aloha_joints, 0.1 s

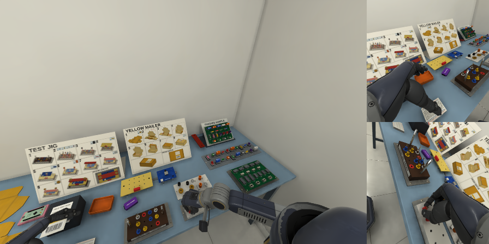R joints 85 54 -123 114 42 -44 2, 365 -155 41, 0 0 -100, 74 67 -1, 0, tips 15 35 124, 16 55 126, 7 44 68, -10 40 61, -21 39 55. L joints 100 38 -76 95 90 -77 -27, 412 303 147, 0 -56 -83, -94 29 -19, 96, tips 15 12 123, 21 -106 124, 4 -106 125, -13 -107 122, -28 -104 102. Torso joints 650. Base. Camera 116 -31 714, 80 -30 -53, -35 -94 0
[1.744, 0.668, -1.334, 1.650, 1.562, -1.343, -0.471, 1.00, 0.015, 0.012, 0.123, 0.021, -0.106, 0.124, 0.004, -0.106, 0.125, -0.013, -0.107, 0.122, -0.028, -0.104, 0.102, 1.483, 0.936, -2.141, 1.988, 0.733, -0.773, 0.038, 0.00, 0.015, 0.035, 0.124, 0.016, 0.055, 0.126, 0.007, 0.044, 0.068, -0.010, 0.040, 0.061, -0.021, 0.039, 0.055, 0.650, 0.000, 0.000, 0.000]

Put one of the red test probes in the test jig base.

[1.744, 0.668, -1.335, 1.651, 1.562, -1.343, -0.471, 1.00, 0.015, 0.012, 0.123, 0.021, -0.106, 0.124, 0.004, -0.106, 0.125, -0.013, -0.107, 0.122, -0.028, -0.104, 0.102, 1.475, 0.956, -2.109, 2.026, 0.754, -0.808, 0.051, 0.00, 0.016, 0.042, 0.122, 0.017, 0.048, 0.123, 0.007, 0.044, 0.066, -0.010, 0.041, 0.059, -0.021, 0.039, 0.054, 0.650, 0.000, 0.000, 0.000]
